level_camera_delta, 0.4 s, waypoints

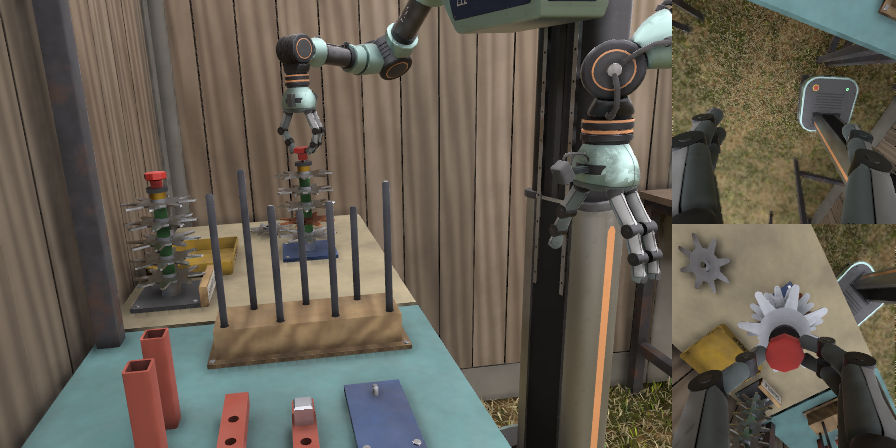R -93 144 1324, 0 100 1, 91 0 -42, 34, tips 0 -27 145, 12 24 146, -12 25 146. L 337 233 668, 0 100 0, -36 0 93, 126, tips 0 75 145, 12 -74 147, -12 -74 147. Base. Camera 422, -1 25 97, 100 5 0

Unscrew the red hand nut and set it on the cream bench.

R500497499500420500485t500525491i500482494m500480493 L500500500500500500500 B500500500
